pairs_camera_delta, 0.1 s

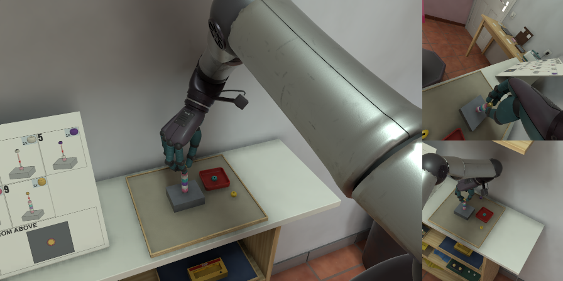R -62 59 805, -3 82 57, -65 42 -63, 8, tips 15 34 125, 24 57 126, 6 58 125, -10 40 66, -21 39 60. Camera 630, 2 -82 -57

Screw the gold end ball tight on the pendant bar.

position x=+0 y=+0 z=+1 rotation rx=-0.1 ry=+0.1 rz=+0.1 grip=-8 thumb thumb_x=+0 thumb_y=+1 thumb_z=+0 index index_x=-1 index_y=-2 index_z=+0 middle middle_x=+0 middle_y=-1 middle_z=+0 ring ring_x=+0 ring_y=+0 ring_z=+0 little little_x=+0 little_y=+0 little_z=+0
